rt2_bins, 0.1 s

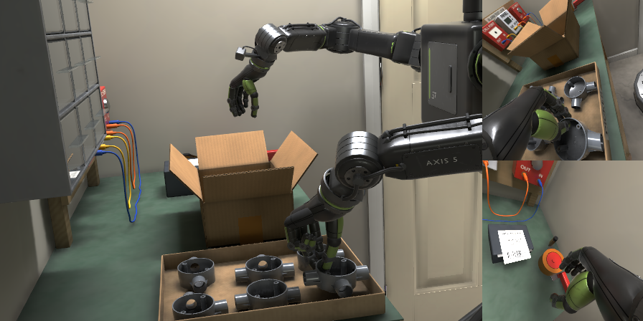R 521 -355 196, -1 1 -100, 70 -71 -1, 50, tips 15 14 124, 21 79 125, 4 79 125, -12 80 122, -28 82 109. L 432 350 50, 0 -1 -100, -57 82 0, 0, tips 15 -39 124, 24 -51 125, 6 -51 125, -10 -40 65, -21 -39 59. Base. Camera 559 1201 450, -1 -97 -24, -100 3 -8

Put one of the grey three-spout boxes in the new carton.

0 128 128 128 128 128 128 122 128 128 128 128 128 128 128 128 128 128 128 128 128 128 128 131 121 141 128 128 133 255 128 128 128 128 128 128 128 128 128 128 128 128 128 128 128 128 128 128
